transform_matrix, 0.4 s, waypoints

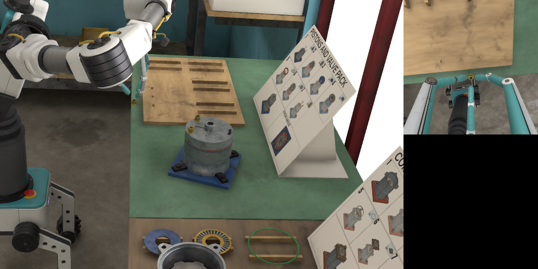R 436 -145 43, 0 0 -100, -61 -80 0, 26, tips 0 -19 200, 17 10 199, -16 10 200. Base. Camera 352 -1747 908, 16 83 -53, 99 -13 9
matrix: 0.796 -0.606 -0.003 0.436 -0.606 -0.796 0.001 -0.145 -0.004 0.001 -1.000 0.043; gripper: 0.026; thumb: 0.000 -0.019 0.200; index: 0.017 0.010 0.199; middle: -0.016 0.010 0.200
base: 0.000 0.000 0.000

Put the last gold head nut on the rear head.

matrix: 0.798 -0.603 -0.004 0.436 -0.603 -0.798 0.002 -0.146 -0.004 0.001 -1.000 0.014; thumb: 0.000 -0.019 0.199; index: 0.017 0.009 0.199; middle: -0.016 0.009 0.199
